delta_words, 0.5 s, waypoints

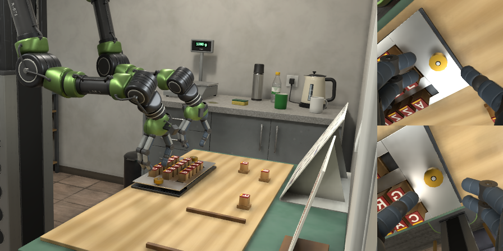R -80 347 1153, -2 100 -3, -68 -4 -73, 51, tips 0 -34 145, 12 33 146, -12 34 147. L 36 347 1425, -2 100 -2, 89 3 45, 50, tips 0 33 145, 12 -36 147, -12 -33 146. Base. Camera 442, 1 19 98, 100 -5 0

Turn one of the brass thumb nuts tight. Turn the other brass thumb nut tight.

R left 62 up 104 near 20 tipaway 0 open 5t500498500i500503500m500502500 L left 31 up 104 away 55 tipaway 0 open 5t500503500i500500500m500497500 B501500500
